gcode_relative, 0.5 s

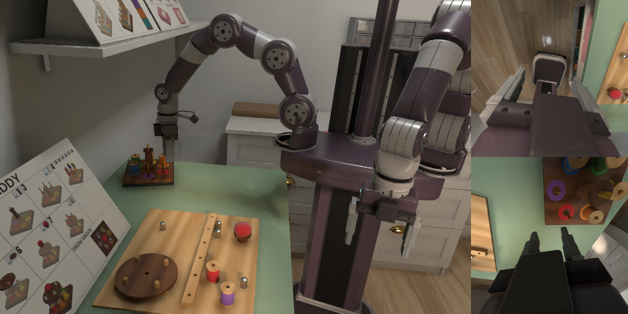R 98 -607 894, 0 -2 -100, -76 -65 2, 45. L 410 55 955, 0 0 -100, 0 -100 0, 94. Base. Camera 1037 -24 1377, -86 -31 -41, -36 93 4

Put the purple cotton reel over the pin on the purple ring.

T1 G91 G1 X89.6 Y83.4 Z-3.0 A0.4 B-0.1 C-5.4 S45.5
T2 G91 G1 X0.3 Y-0.1 Z-0.1
